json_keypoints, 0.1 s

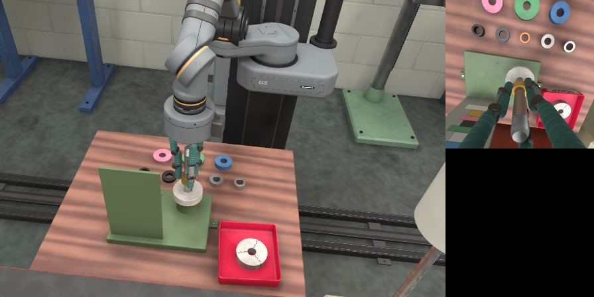R 527 -194 852, 0 0 -100, -78 63 0, 28. Base. Camera 1136 -118 1499, -74 0 -67, -7 99 8
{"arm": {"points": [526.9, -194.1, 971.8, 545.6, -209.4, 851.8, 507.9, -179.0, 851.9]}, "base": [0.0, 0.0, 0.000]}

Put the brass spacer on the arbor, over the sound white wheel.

{"arm": {"points": [527.0, -194.5, 946.7, 543.3, -207.7, 826.7, 510.2, -181.0, 826.8]}}
